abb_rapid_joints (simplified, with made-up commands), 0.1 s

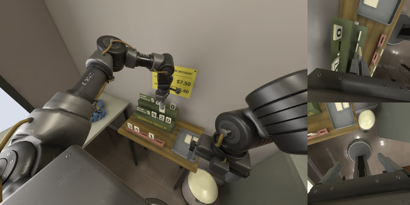R joints 118 6 -88 136 -72 23 -136, 313 -49 312, 0 0 -100, 0 -100 0, 110. L joints 109 24 -119 85 -70 20 62, 590 244 224, 0 0 -100, -100 -4 0, 5. Torso joints 799. Base. Camera 123 43 684, 66 38 -65, 50 -87 0
T_ROB_R: MoveAbsJ [118.2,6.0,-87.8,135.6,-72.5,22.8,-136.2], v10, fine, tool0;
T_ROB_R: g_MoveTo 110.0;
T_ROB_L: MoveAbsJ [109.5,24.4,-119.4,85.3,-70.4,19.5,62.0], v10, fine, tool0;
T_ROB_L: g_MoveTo 5.2;
Set_torso [798.8];
Set_base [0.0,0.0,0.0];

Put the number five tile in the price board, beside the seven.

T_ROB_R: MoveAbsJ [118.2,6.0,-87.8,135.7,-72.5,22.8,-136.1], v10, fine, tool0;
T_ROB_L: MoveAbsJ [108.3,18.4,-123.1,69.5,-70.3,25.4,53.0], v800, fine, tool0;
T_ROB_L: g_MoveTo 6.1;
Set_base [0.2,0.0,0.0];
